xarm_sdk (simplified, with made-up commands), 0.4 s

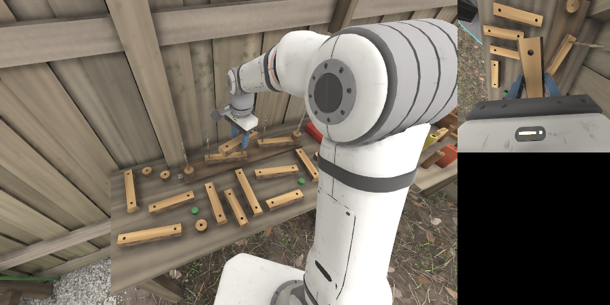R 479 268 235, 0 -1 -100, 59 81 0, 43. Base. Head 16 48. Camera -1 171 713, 64 18 -74, 27 -96 0
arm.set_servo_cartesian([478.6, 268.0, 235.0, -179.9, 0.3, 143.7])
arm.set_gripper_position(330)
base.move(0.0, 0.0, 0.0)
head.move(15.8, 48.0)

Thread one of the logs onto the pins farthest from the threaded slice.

arm.set_servo_cartesian([465.5, 371.3, 246.1, -180.0, 0.2, 145.4])
arm.set_gripper_position(241)
base.move(-0.3, 0.0, 0.0)
head.move(15.7, 48.0)
